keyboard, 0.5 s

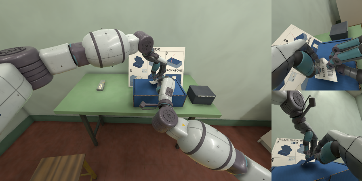R 140 327 512, -6 38 92, 51 -79 35, 0, tips 19 57 151, 30 65 153, 6 63 153. L 137 332 584, 0 100 3, -81 2 -58, 15, tips 21 -41 153, 30 -75 154, 6 -76 155. Base. Head 2 37. Camera 1252, 0 60 80, 100 0 0

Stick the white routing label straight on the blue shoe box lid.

R> f2 s1 L> d3 f4
